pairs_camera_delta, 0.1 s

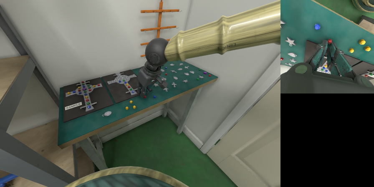R 13 -11 540, -20 54 82, -81 38 -45, 11. Camera 368, 0 -77 -64

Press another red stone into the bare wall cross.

position x=+0 y=-11 z=-10 grip=-11
